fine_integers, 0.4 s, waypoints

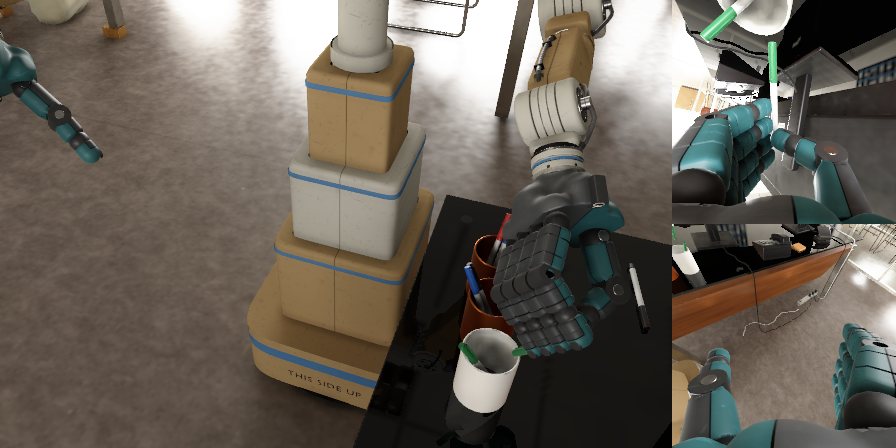R 592 -314 248, 54 55 -64, 78 -61 13, 156, tips 0 -96 181, 43 93 184, 14 93 184, -14 93 184, -43 93 184. L 598 448 218, 82 30 -49, -43 88 -19, 0, tips 0 -5 170, 43 -27 185, 14 -27 185, -14 -27 185, -43 -27 185. Camera 1067 342 744, -69 -26 -68, -35 94 0
59184,-31387,24776,-23260,-12190,-11716,15640,0,-9582,18063,4273,9285,18368,1424,9285,18368,-1425,9285,18368,-4273,9285,18368,59751,44786,21848,-5796,20024,809,0,0,-478,16953,4273,-2662,18524,1424,-2664,18525,-1425,-2669,18526,-4273,-2655,18523

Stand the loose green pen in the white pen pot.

59215,-31369,24772,-23258,-12196,-11726,15640,0,-9581,18064,4273,9284,18368,1424,9284,18368,-1425,9284,18368,-4273,9284,18368,58214,43708,18542,-6028,19994,796,0,0,-2385,15452,4273,-1302,18123,1424,-1304,18124,-1424,-1308,18125,-4273,-1297,18122
